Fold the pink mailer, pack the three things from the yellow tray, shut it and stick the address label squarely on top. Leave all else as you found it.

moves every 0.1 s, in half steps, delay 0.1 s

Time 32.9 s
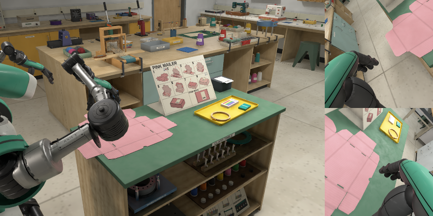C526 R441621510499600500575500567096t515488623i521606624m504606625r487607622l472604602e469594424 L347627577499600500425499434096t515512623i521394624m504394625r487393622l472396602e280636526

B510421560
B510423558
B510424557
B509426555
B509428554
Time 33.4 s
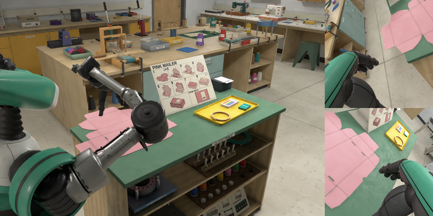C526 R454621501499600500560500580096t515488623i521606624m504606625r487607622l472604602e498594422 L347627548499600499440499420096t515512623i521394624m504394625r487393622l472396602e292636484

B508431551
B508435549
B507439546
B507442544
B505446540
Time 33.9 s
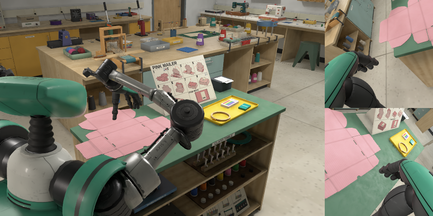C526 R465621495499600500545500589096t515488623i521606624m504606625r487607622l472604602e522594425 L353627523499600499454499411096t515512623i521394624m504394625r487393622l472396602e308636452

B505451537
B505456533
B504460530
B503466525
B503471521
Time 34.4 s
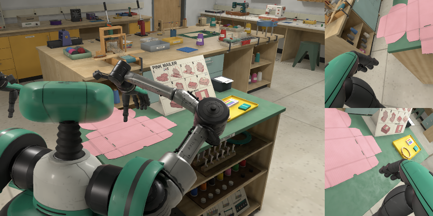C526 R474621493499600500535500594096t515488623i521606624m504606625r487607622l472604602e538594429 L358627508499600499465499406096t515512623i521394624m504394625r487393622l472396602e322636431

B503477517
B501482514
B500489509
B500494504
B501496503
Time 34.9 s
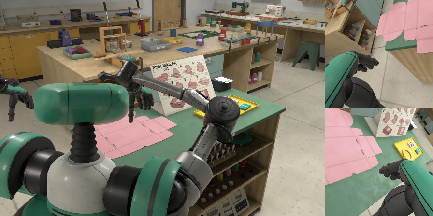C526 R477621491499600500531500595096t515488623i521606624m504606625r487607622l472604602e544594431 L361626502499600499468499405096t515512623i521394624m504394625r487393622l472396602e328636424

B501493508
B501486515
B501479523
B502471530
B504465538
